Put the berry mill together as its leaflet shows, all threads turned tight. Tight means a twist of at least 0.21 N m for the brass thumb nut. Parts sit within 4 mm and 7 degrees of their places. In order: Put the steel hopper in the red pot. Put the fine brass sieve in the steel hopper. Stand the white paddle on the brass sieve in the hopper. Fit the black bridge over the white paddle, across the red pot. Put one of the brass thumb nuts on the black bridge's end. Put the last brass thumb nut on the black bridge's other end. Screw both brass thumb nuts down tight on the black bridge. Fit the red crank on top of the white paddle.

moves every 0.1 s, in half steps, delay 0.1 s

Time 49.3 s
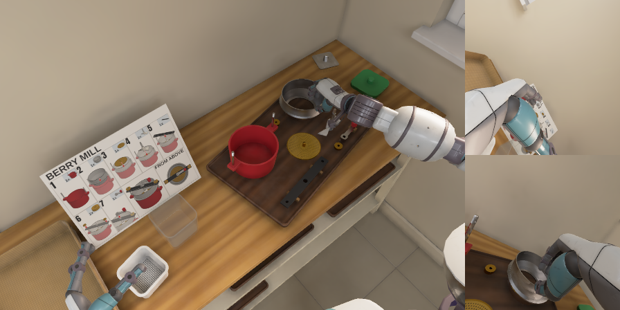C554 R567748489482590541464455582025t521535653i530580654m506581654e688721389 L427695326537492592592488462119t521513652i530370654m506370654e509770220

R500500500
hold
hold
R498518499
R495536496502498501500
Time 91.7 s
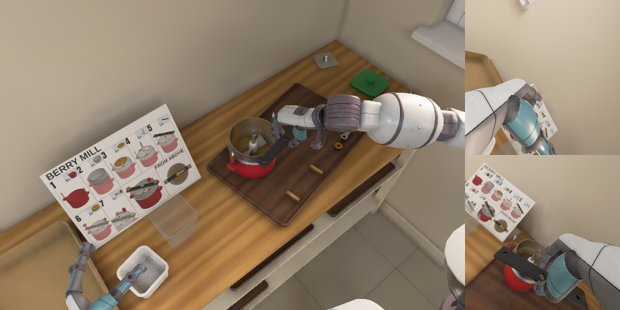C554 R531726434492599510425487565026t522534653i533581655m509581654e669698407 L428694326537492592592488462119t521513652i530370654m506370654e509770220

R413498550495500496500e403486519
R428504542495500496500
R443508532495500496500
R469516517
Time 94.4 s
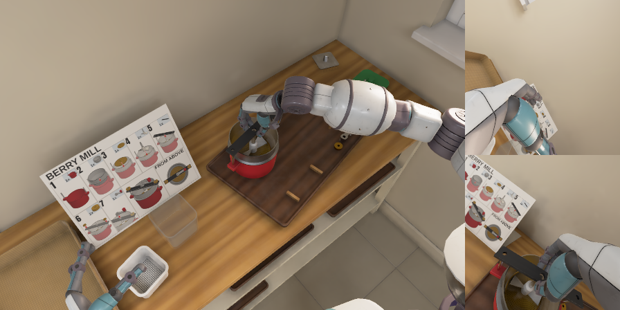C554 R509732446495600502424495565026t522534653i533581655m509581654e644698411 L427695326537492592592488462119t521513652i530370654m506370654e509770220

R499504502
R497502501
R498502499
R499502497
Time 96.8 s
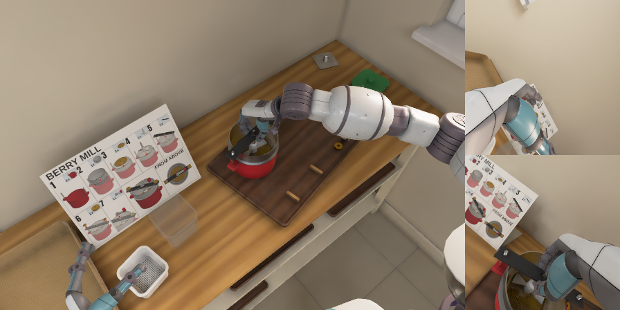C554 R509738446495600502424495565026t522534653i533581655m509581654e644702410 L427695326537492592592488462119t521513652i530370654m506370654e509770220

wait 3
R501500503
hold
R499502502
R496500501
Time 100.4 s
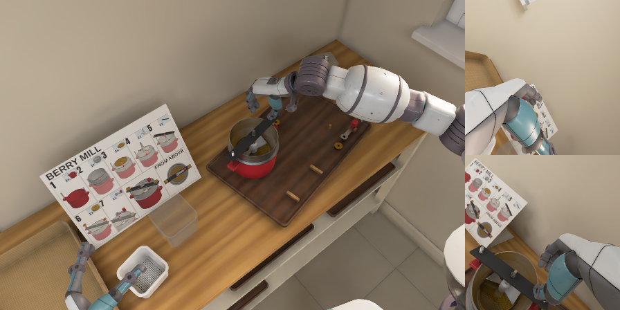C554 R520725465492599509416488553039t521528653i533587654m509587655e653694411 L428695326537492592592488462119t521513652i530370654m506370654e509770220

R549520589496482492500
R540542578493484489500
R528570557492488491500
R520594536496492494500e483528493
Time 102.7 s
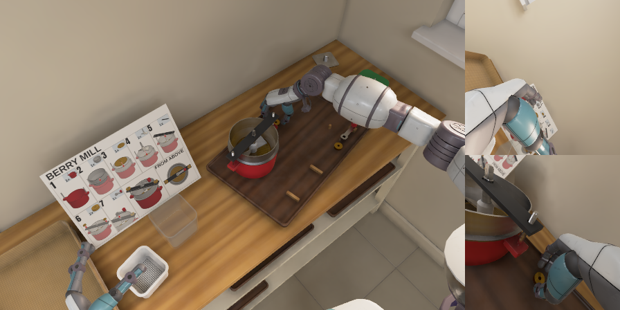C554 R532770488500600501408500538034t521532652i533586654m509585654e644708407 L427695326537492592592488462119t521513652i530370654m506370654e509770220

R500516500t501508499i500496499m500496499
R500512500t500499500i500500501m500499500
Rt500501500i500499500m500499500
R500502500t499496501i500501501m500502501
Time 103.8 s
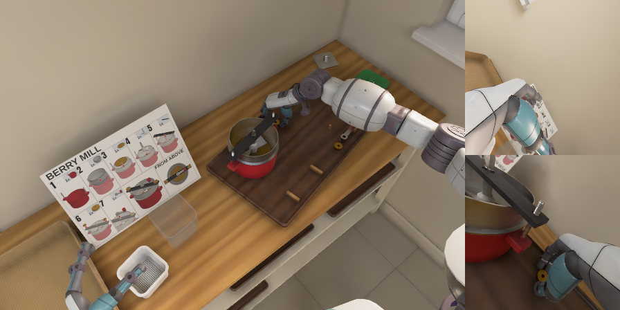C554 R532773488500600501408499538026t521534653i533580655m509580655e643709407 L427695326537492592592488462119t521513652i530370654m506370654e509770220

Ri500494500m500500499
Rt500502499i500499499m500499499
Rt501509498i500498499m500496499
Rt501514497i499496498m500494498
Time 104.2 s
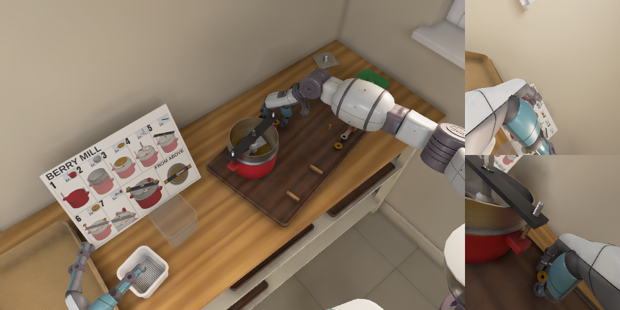C554 R532773488500600501408499538025t521533653i534576655m509580654e643709407 L427695326537492592592488462119t521513652i530370654m506370654e509770220

Rt501516496i499494498m500493498
R500498500i499493498
R500478500t501514497
R498450499m499493497e511474510
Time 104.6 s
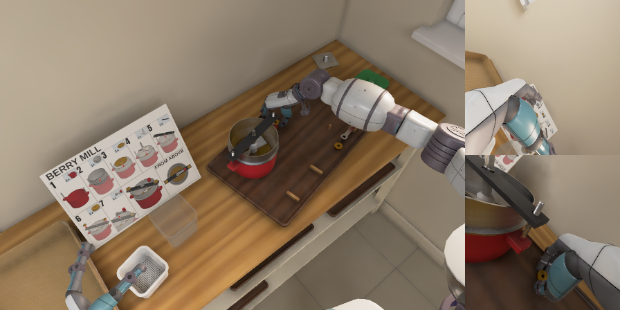C554 R532772488500600501408500538022t521536653i534577654m509579654e643709407 L427695326537492592592488462119t521513652i530370654m506370654e509770220

R496420494502500501500m499492497e519462514
R494406487502500501500e519460512
R492402485502500501500e519462512
R492398487501500503500e515460513
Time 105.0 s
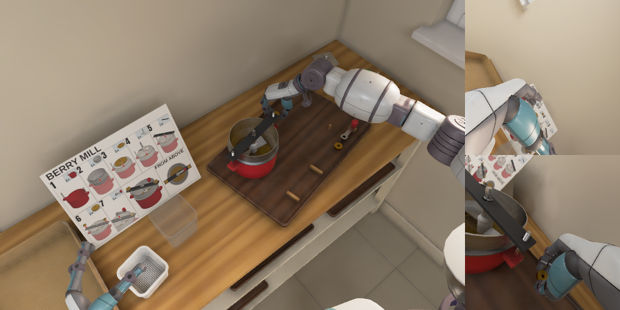C554 R531755486499600502408499538021t521536653i534576654m509579654e647700410 L427694326537492592592488462119t521513652i530370654m506370654e509770220

R490400486501500503500e513460513
R488398486501502503500e511458512
R482406471503502503500e512466508
R471420453506502506500e515476505
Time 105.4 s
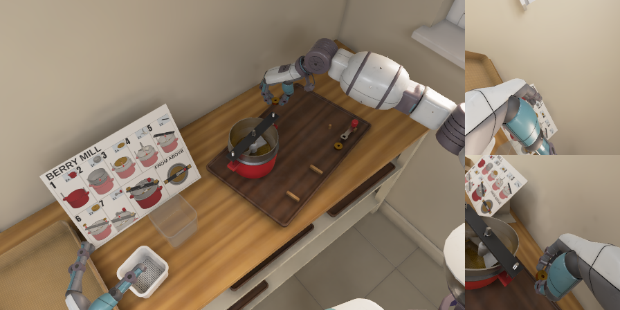C554 R529733483498600504408496539021t521536653i534576654m509579654e650692412 L427695326537492592592488462119t521513652i530370654m506370654e509770220

R458444434511504510500
R450474419513506511500
R447494411511506512500
R445498411509506511500
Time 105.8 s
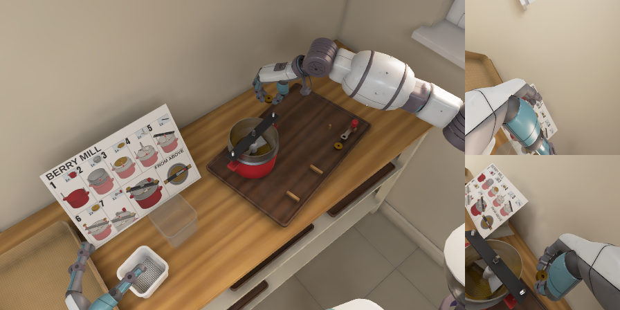C554 R519723468491599513410486542021t521536653i534576654m509579654e653693412 L427695326537492592592488462119t521513652i530370654m506370654e509770220

R444502413504506506500
R441500414498506499500
R441502414490506493500e442496504
R440504413485504489500e433490506
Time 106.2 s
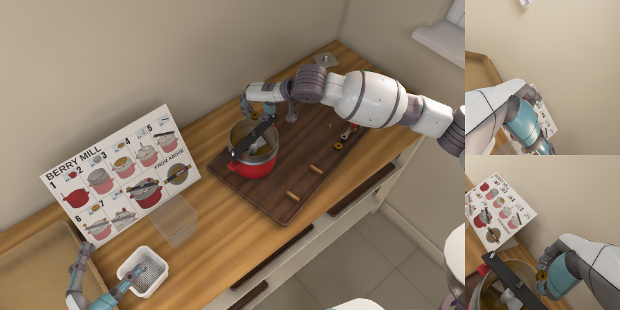C554 R507723449489598515413483546021t521536653i534576654m509579654e645696411 L428694326537492592592488462119t521513652i530370654m506370654e509770220

R440504418485504489500e428490502
R445508422485506489500
R454510435489506490500
R465518451492504493500
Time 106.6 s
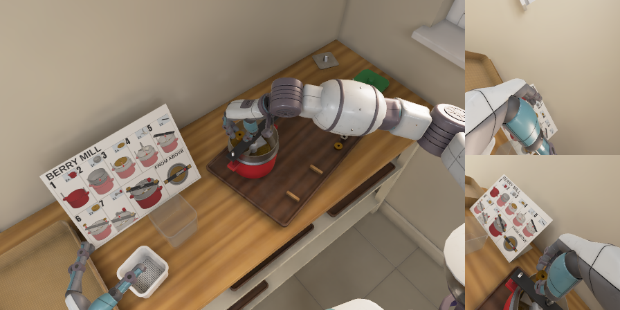C554 R495724431498600504414496550021t521536653i534576654m509579654e631695411 L427695326537492592592488462119t521513652i530370654m506370654e509770220

R481520473495502496500
R496520492
R502518501
R502516501
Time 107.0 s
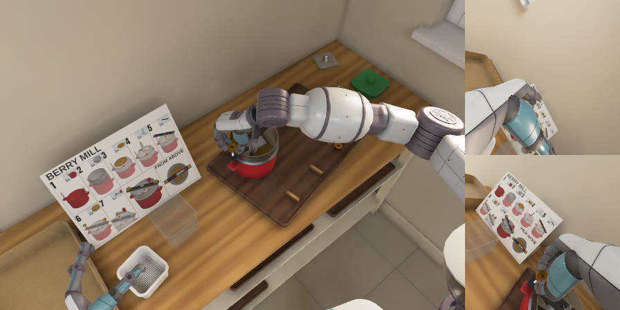C554 R492728426500600501415500552021t521536653i534576654m509579654e627697411 L427695326537492592592488462119t521513652i530370654m506370654e509770220

hold
hold
hold
hold
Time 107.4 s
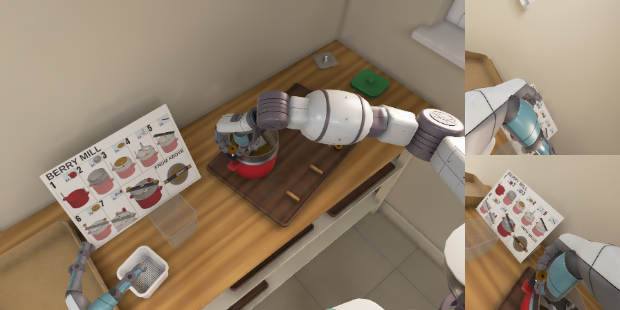C554 R492730426500600501414500552021t521536653i534576654m509579654e628698410 L427695326537492592592488462119t521513652i530370654m506370654e509770220

hold
Rt503514496
hold
hold
R500502500
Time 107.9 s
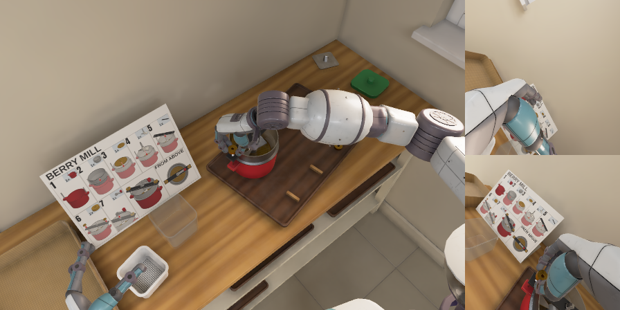C554 R492730426500600501414499552021t522536653i534577655m509578654e628698410 L427695326537492592592488462119t521513652i530370654m506370654e509770220

R497504501
R497504503
R497504501t501513497
R500504500
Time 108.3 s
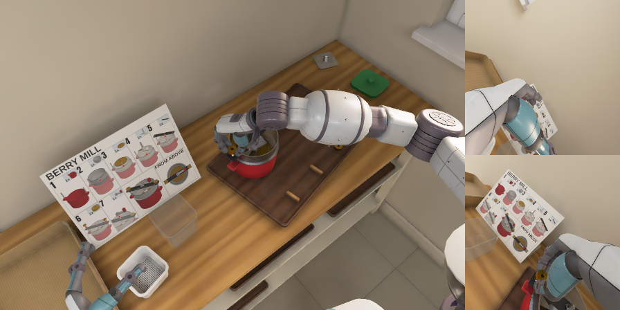C554 R491731426500600501414500552021t523536653i534577655m509578654e627698410 L427695326537492592592488462119t521513652i530370654m506370654e509770220

R501504498
hold
R502504501
hold
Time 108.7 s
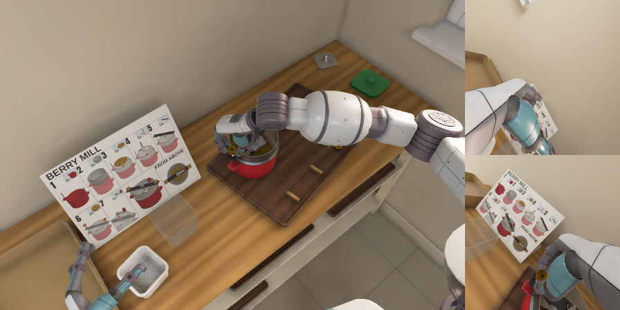C554 R491731426500600501414499552021t522536653i534577655m509578654e627699410 L427695326537492592592488462119t521513652i530370654m506370654e509770220

R499504502
R499506502
R500510500
R500500500
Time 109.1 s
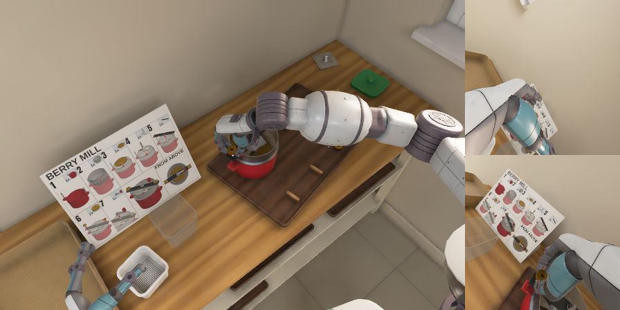C554 R491732426500600501414499552021t522536653i534577655m509578654e627699410 L427695325537492592592488462119t521513652i530370654m506370654e509770220

Rt500513496
hold
hold
hold
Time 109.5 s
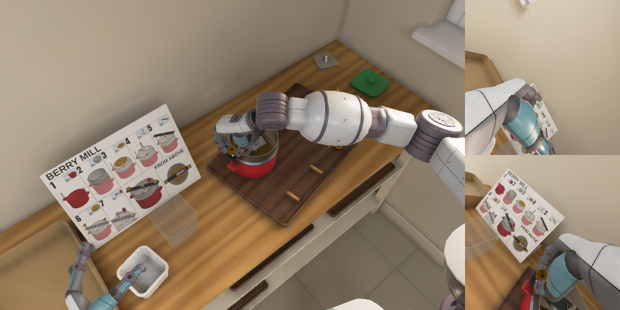C554 R491731426500600501414500552021t522536653i534577655m509578654e627699410 L427695326537492592592488462119t521513652i530370654m506370654e509770220

hold
hold
R500502500
hold
R500504500
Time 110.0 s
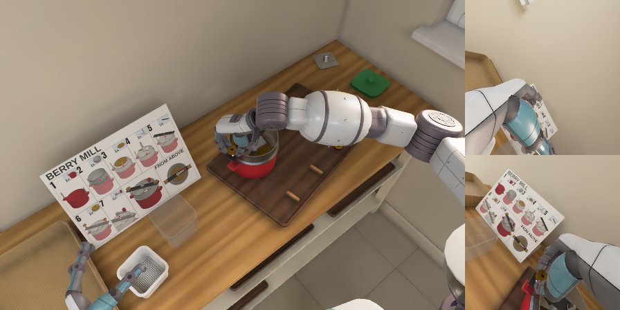C554 R491732426500600501414499552021t522536653i534577655m509578654e627699410 L427695326537492592592488462119t521513652i530370654m506370654e509770220

hold
R500502500
R499500502
R501498503
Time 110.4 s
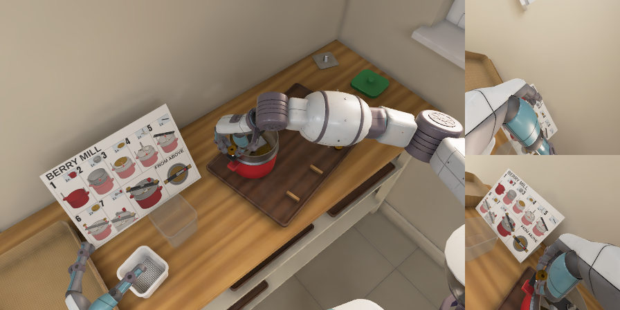C554 R491732426500600501414499552021t522536653i534577655m509578654e627699410 L427695326537492592592488462119t521513652i530370654m506370654e509770220

hold
R501496498
R499498496
hold
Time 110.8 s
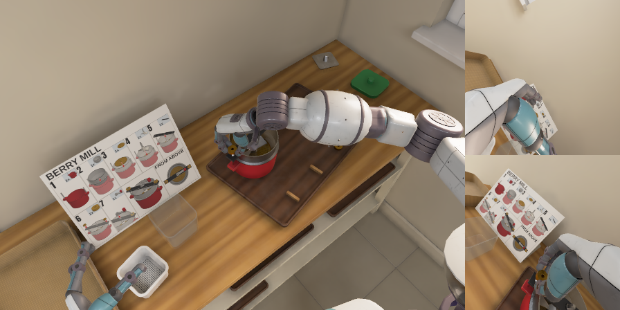C554 R492731426500600501414500552021t522536653i534577655m509578654e627699410 L427695326537492592592488462119t521513652i530370654m506370654e509770220

R501504498
R500504500
R500504500
R500504500
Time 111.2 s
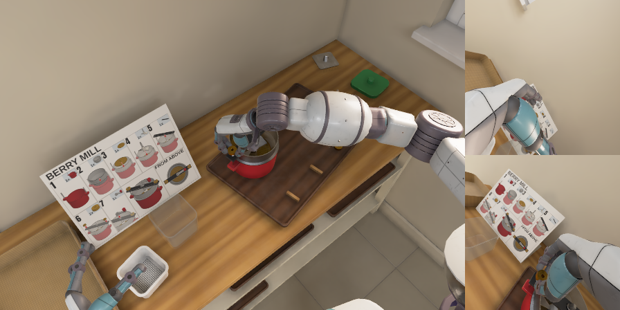C554 R491731426500600501414499552021t522536653i534577655m509578654e627699410 L427695326537492592592488462119t521513652i530370654m506370654e509770220

R501504503
hold
R497500501t500513497m500492497
R498498499
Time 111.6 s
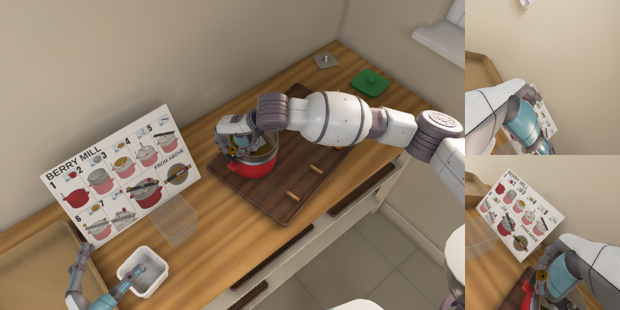C554 R492732426500600501414500552021t522536653i534577654m509578654e627699410 L427695326537492592592488462119t521513652i530370654m506370654e509770220

hold
R501502498
R500504500
R500506500
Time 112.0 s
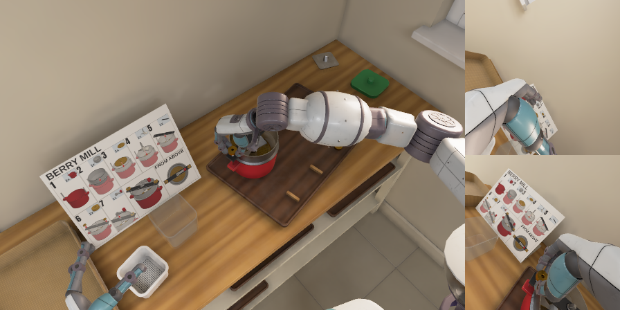C554 R491732426500600501414499552021t521535653i534576654m509578654e628699410 L427695326537492592592488462119t521513652i530370654m506370654e509770220

hold
R500504500
hold
R500504500
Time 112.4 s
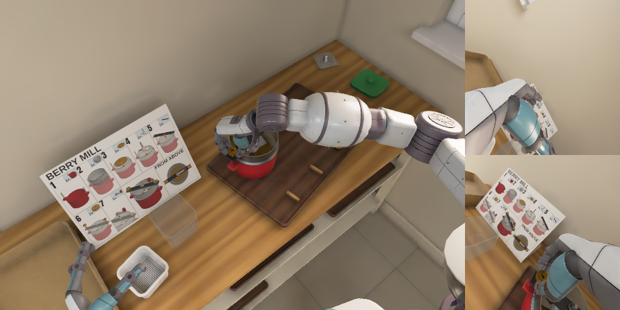C554 R491733426500600501414499552021t521535653i534576654m509578654e628700410 L427695326537492592592488462119t521513652i530370654m506370654e509770220

R500504500
hold
R500502500
R500504500
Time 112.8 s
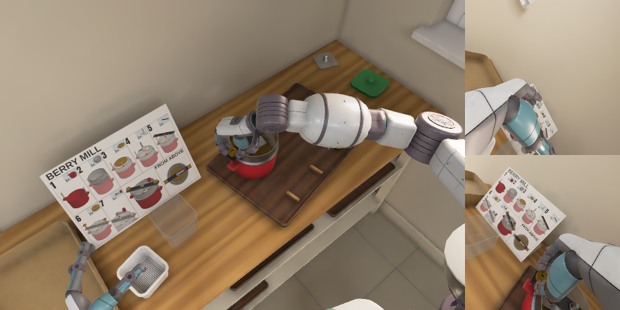C554 R491734426500600501414499552021t521535653i534576654m509578654e628700409 L427695326537492592592488462119t521513652i530370654m506370654e509770220

hold
R500504500
hold
R501504498
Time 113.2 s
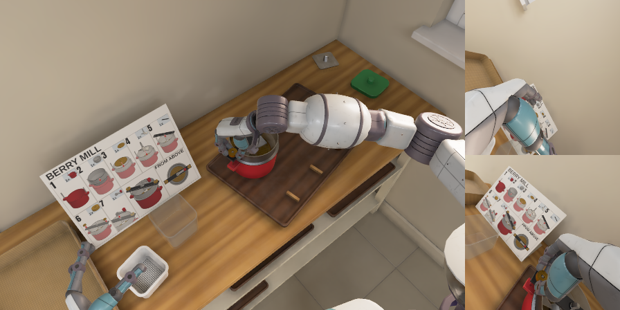C554 R492735426500600501414499552021t521535653i534576654m509578654e628701409 L427695326537492592592488462119t521513652i530370654m506370654e509770220

R500506500
R500506500
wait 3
Rt502514497i499495499
hold
R500504500
R500500500
hold
hold
L500500500
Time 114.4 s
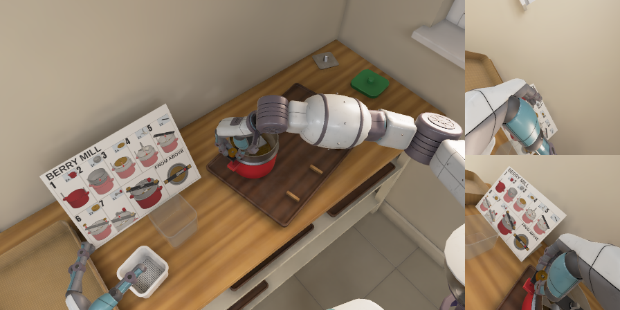C554 R492735426500600501414499552023t521534653i534576655m509578654e628701409 L427695326537492592592488462119t521513652i530370654m506370654e509770220

hold
Rt501507498i499497499m500496498
Rt500499500i500499500m500499500
R500500500i500501500m500501500
R500498500
R500498500t501500500i500501500m500501500
R500496500t500499500i500502500m500501500
R500486500t500495500i500506500m500505500
R502466501t500495500i500508500m500506500
R525460508504494501500t500498500i500506500m500504500
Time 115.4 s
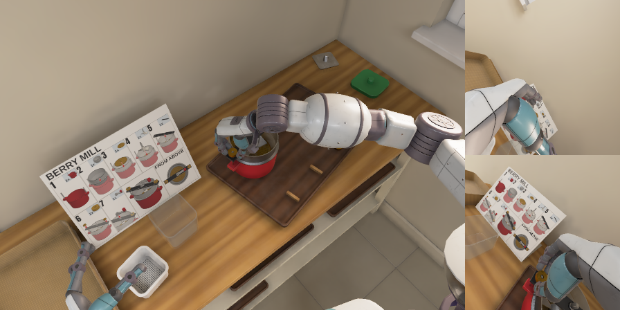C554 R492732426500600501414499552031t521531653i534581655m509583654e628699410 L427695326537492592592488462119t521513652i530370654m506370654e509770220

R561470520511486506500t500501500
R589486529514482509500e608498503
R603496531514478509500
R605500532515478507500t500501500
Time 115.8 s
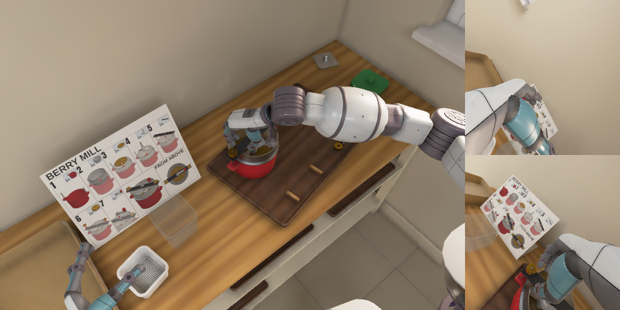C554 R502727430496600508411493544035t521530653i534585655m509585654e641698411 L427695325537492592592488462119t521513652i530370654m506370654e509770220

R603506531515478507500
R599508532513478506500
R598516534508478502500e608490478
R597528533503478499500
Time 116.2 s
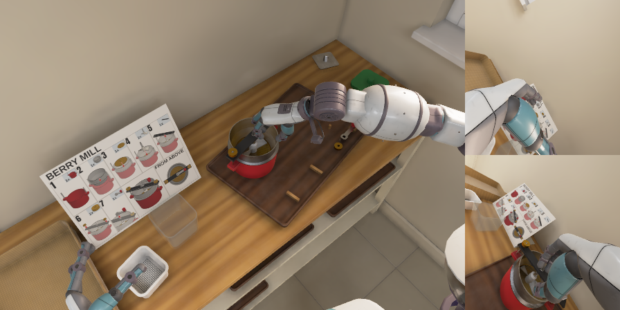C554 R524727437489598519405484527034t521531653i534585655m509585654e667699407 L427695326537492592592488462119t521513652i530370654m506370654e509770220

R594540534497478495500
R590548533494480494500
R586552532492480493500
R584554531490482491500
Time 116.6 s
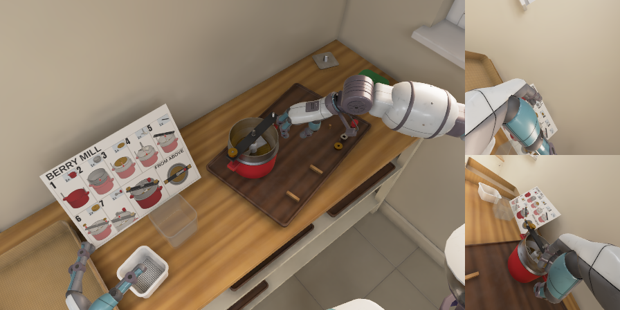C554 R545735444488598517402486511034t521531653i534585655m509585654e685697402 L428695326537492592592488462119t521513652i530370654m506370654e509770220

R584554531490482491500
R584552531490480491500
R584554531492480491500e523500486
R584554531492482491500
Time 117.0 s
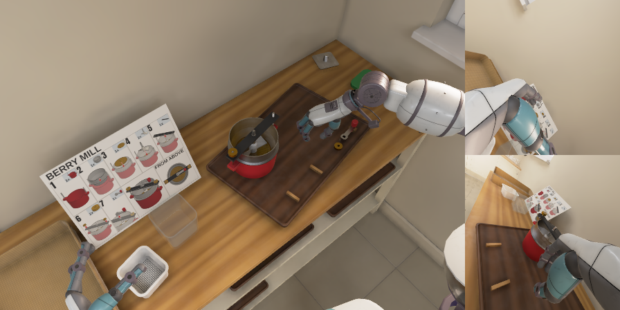C554 R566748451493599508400493496034t521531653i534585655m509585654e695699397 L427695326537492592592488462119t521513652i530370654m506370654e509770220

R583552531492482491500
R576550526492482491500
R564540525494486492500
R545530517496490492500
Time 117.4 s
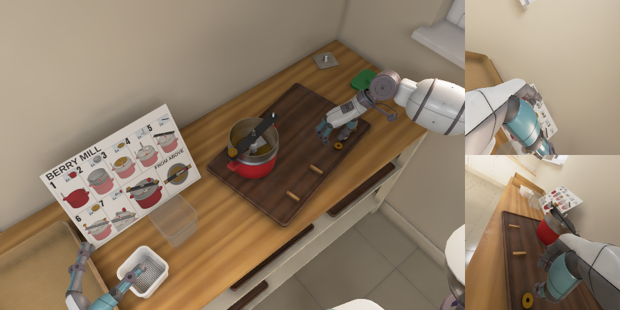C554 R583759457497600503402498483034t521531653i534585655m509585654e697701395 L427695326537492592592488462119t521513652i530370654m506370654e509770220

R525524508497494495500
R510520503
R502516501e497498503
R500512500
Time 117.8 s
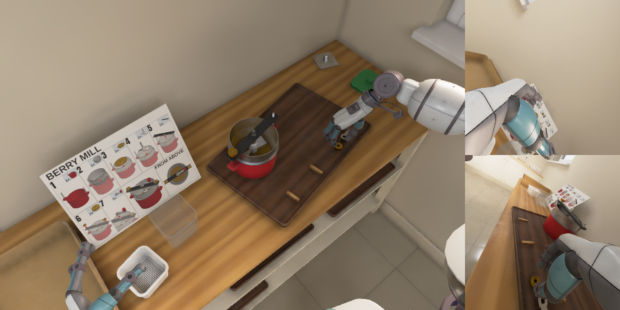C554 R588764459500600501402500479034t521531653i534585655m509585654e696701395 L427695326537492592592488462119t521513652i530370654m506370654e509770220

hold
hold
hold
hold
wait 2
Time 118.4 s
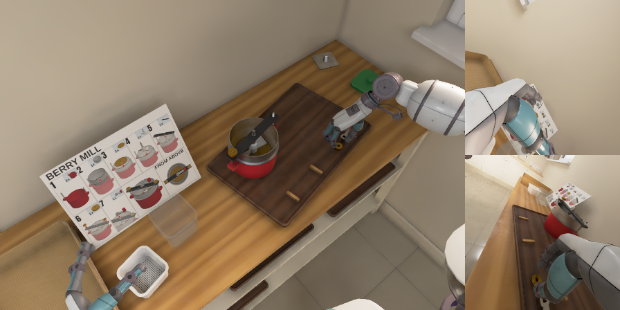C554 R588765459500600501402500479034t521531653i534585655m509585654e696701395 L427695326537492592592488462119t521514652i530371654m506370654e509770220

hold
hold
Li501500500
Li502500500m502500500
Li503500500m503500500
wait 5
R501518498
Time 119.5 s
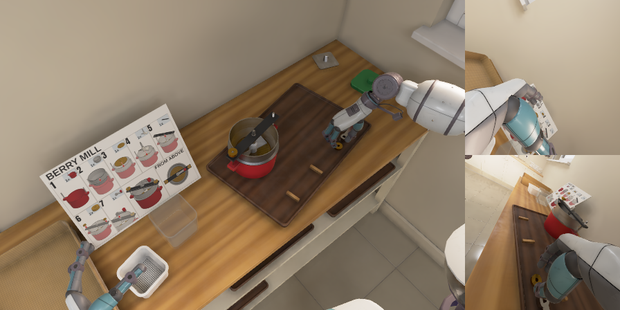C554 R588765459500600501402500479034t521531653i534585655m509585654e696701395 L427695326537492592592488462119t521514652i533371654m509370654e509770220

R503534499
R503534499
R500522500
R498514499
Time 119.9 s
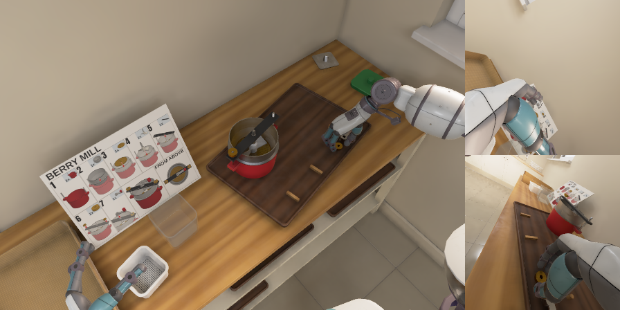C554 R588771459500600501402500479034t521531653i534585655m509585654e696704394 L427695326537492592592488462119t521514652i533371654m509370654e509770220

R500512500
R500506500
hold
hold
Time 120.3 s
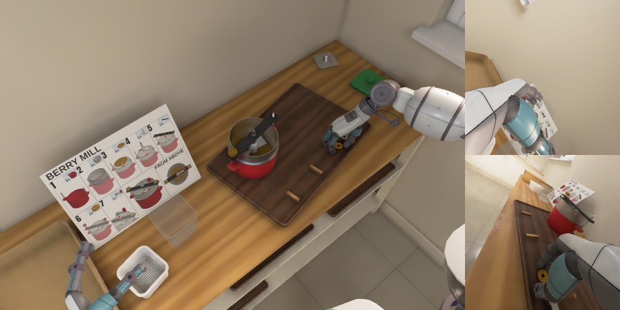C554 R588773459500600501402500479034t521531653i534585655m509585654e696705394 L427695326537492592592488462119t521514652i533371654m509370654e509770220

hold
Rt500504500i500496500m500497500 L505502510496502507500t500497501i501506501m500503500
Rt500505500i500494500m500495500 L510504520491506516500t500494501i501510501m500507500
Rt500505500i500494500m500495500 L516504528486510523500t500491501i500511500m500510500
Rt500504500i500494500m500495500 L519504533483510528500t500490501i500510500m500511500
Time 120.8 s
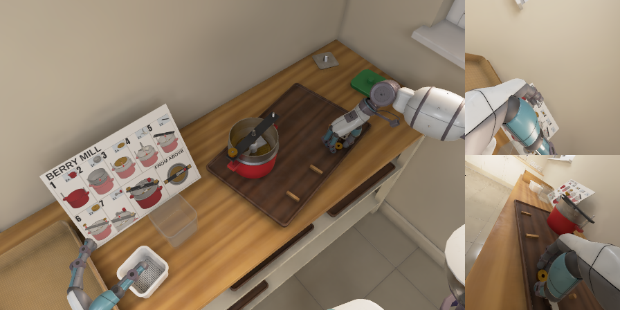C554 R588773459500600501402500479028t521534653i534582655m509583654e696705394 L429695328539497592592492461115t522511653i534377655m509373654e507769220

Rt500499500i500494500m499500500 L522504536481510532500t500489500i500510500m500511500
Ri500497500m500501500 L523504539481512532500t500489500i500510500m500511500
Rt501507498i499498499m500497499 L523504539481512532500t500490500i500511500m500511500
Rt501513497i499497498m500495498 L521504538481512532500t500490500i500511500m500511500
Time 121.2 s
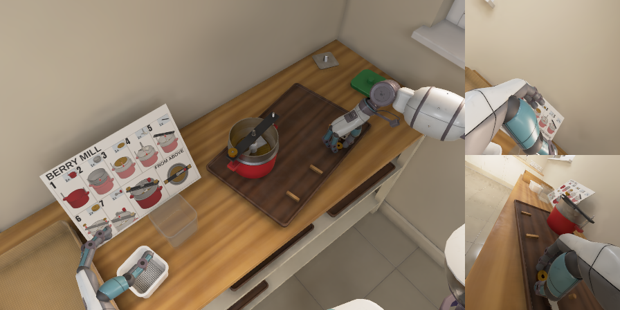C554 R588773459500600501402500479025t521534654i534576655m509581655e696705394 L434698336545521586587509452084t522495653i534392655m509389654e496764217

Rt501509498i499498499m500496499 L523506539481512532500t500489500i500511500m500510500
R498496499i500497499m500496499 L523506539484510531500t500490500i500511500m501510500
R498474499t500509498i499496499 L525506540484510531500t500491500i500511500m501511500e453476504
R496448501i499495499m500495498 L525504540481512532500t500491500i500511500m500511500e444470503
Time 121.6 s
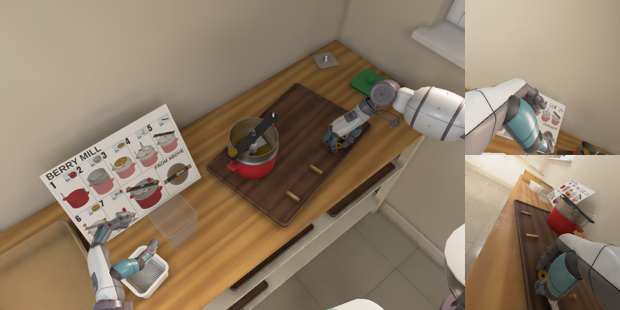C554 R588772459500600501402500479022t522537653i534577655m509580655e696704394 L439700345544543579579522443058t522483653i534406655m509402655e485758216

R478426503504500501500 L523504539481512532500t500491500i500505500m500511500
R455418504507500504500t501510498m500494498 L523504539481510532500t500490500i500503500m500505500
R434424504509502505500t501512497i499495498e478476522 L523506539481510532500t500501500m500501500
R420430508513502506500t501513497i499494498m499493498e469476526 L525506540481512532500t500497499i500504499m500503499
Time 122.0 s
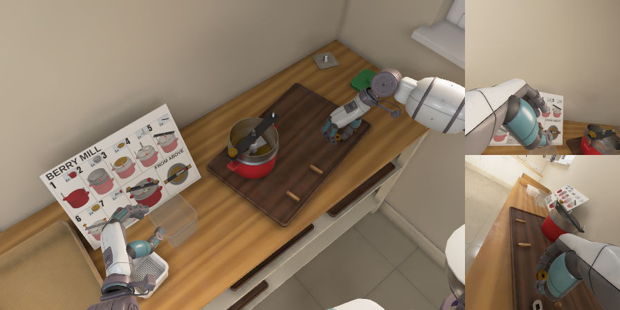C554 R582756459498600505402499479022t522537653i533577655m509580654e694699397 L445702353538564567567531433038t522472654i534414655m509413655e472750217

R417434509515502507500t501514496m499493497 L527506540482512530500t500499500i500501500m500502500
R417434509513502506500 L527506540482512530500t500498500m500501500
R416434507509502505500 L527508540483512532500t500494499i500502500m500502500
R415432509505502504500 L527506540483510532500t500498500i500499500m499500500
